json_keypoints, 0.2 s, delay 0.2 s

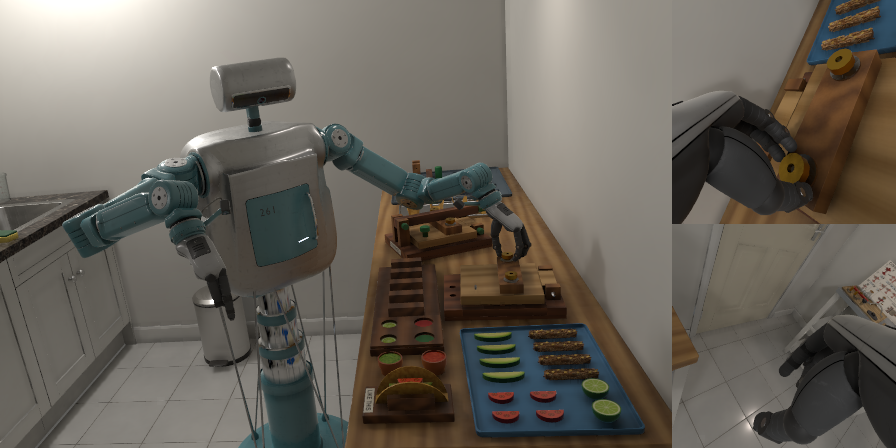R 563 -375 275, 3 16 -99, 97 -25 -1, 29, tips 15 17 124, 15 77 125, 6 43 74. L 522 447 106, -1 -1 -100, -98 -18 1, 34, tips 15 -22 125, 24 -71 125, 6 -71 125. Base. Camera 1511 -749 734, -79 53 -31, 58 81 -11
{"right": {"points": [558.6, -394.1, 393.6, 539.1, -368.7, 275.4, 586.0, -380.9, 275.0], "thumb": [14.5, 16.9, 124.2], "index": [14.8, 77.5, 125.4], "middle": [6.2, 43.2, 73.7]}, "left": {"points": [523.6, 447.9, 226.4, 495.4, 442.2, 106.8, 548.7, 451.9, 106.0], "thumb": [15.1, -22.1, 124.6], "index": [23.7, -71.2, 125.3], "middle": [6.1, -71.3, 125.2]}, "base": [0.0, 0.0, 0.000]}

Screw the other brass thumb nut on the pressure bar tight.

{"right": {"points": [559.0, -393.9, 393.7, 539.6, -368.5, 275.5, 586.3, -380.6, 275.1], "thumb": [14.6, 17.3, 124.2], "middle": [6.2, 43.3, 73.9]}, "left": {"points": [520.4, 451.8, 226.7, 509.6, 425.1, 107.2, 531.4, 474.4, 106.3], "thumb": [15.0, -22.1, 124.5], "index": [23.7, -71.3, 125.3], "middle": [6.0, -71.4, 125.6]}, "base": [-0.1, 0.1, 0.000]}
